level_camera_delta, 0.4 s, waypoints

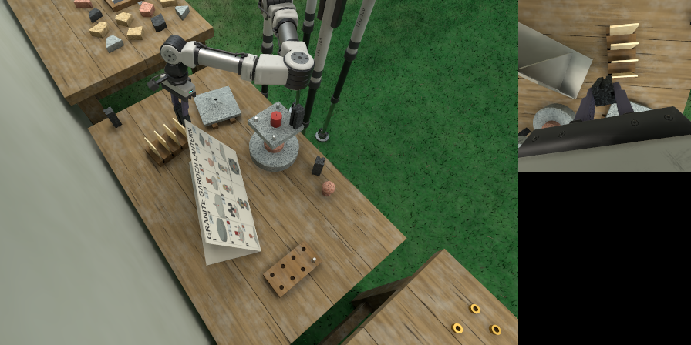R -275 816 676, -13 98 -17, -80 0 60, 32. Base. Camera 1042, 0 89 46, 100 0 0

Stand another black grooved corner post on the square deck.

R500499500500500500468 B480431575
